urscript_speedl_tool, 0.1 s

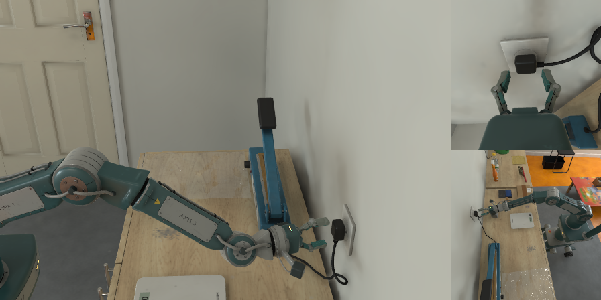R 214 716 899, 96 1 26, -1 100 2, 52. Base. Camera 916, 0 49 87, 100 1 0

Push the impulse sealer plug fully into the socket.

speedl(in_tool([-0.032, 0.003, -0.001, 0.00, 0.37, 0.00]), a=5)
rq_move(178)
set_base([0.000, 0.000, 0.00])
